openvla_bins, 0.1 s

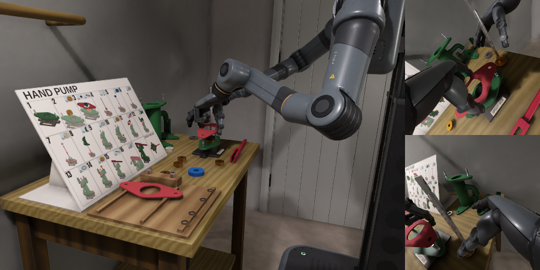R 4 -58 1197, -14 81 -57, -98 -5 17, 96, tips 17 -13 122, 29 106 123, 6 107 125, -18 107 121. L 21 -22 1037, -2 97 25, 77 17 -62, 48, tips 17 -2 124, 27 -89 125, 6 -44 73, -13 -41 66. Base. Camera 326, 1 -97 -26

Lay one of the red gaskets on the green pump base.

128 128 128 128 128 128 255 128 128 128 128 128 128 128 128 128 128 128 128 129 129 128 125 128 128 124 128 128 128 128 128 128 128 128 128 128 128 128 128 128 128
